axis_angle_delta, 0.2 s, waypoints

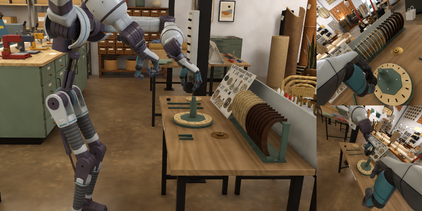R 522 -363 1123, -8 10 -99, 61 79 3, 23, tips 24 28 133, 25 88 135, 9 54 92. L 692 -12 1012, -1 0 -100, -100 1 1, 31, tips 22 -30 154, 34 -81 155, 9 -81 154. Base. Camera 880 -1812 1437, -19 94 -29, 98 21 2

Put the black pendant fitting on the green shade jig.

right position: 0.0 0.0 0.0; rotation: 0.68 -0.72 -0.14 0.1; gripper: 2.3; thumb: 0.0 0.0 0.0; index: 0.0 0.0 0.0; middle: -0.1 0.0 0.0
left position: 2.0 -3.2 0.5; rotation: -0.12 -0.99 -0.07 0.3; gripper: 1.6; thumb: 0.3 -1.9 -0.4; index: -0.2 1.1 -0.3; middle: 0.0 0.8 -0.3
base: 0.0 0.0 0.0
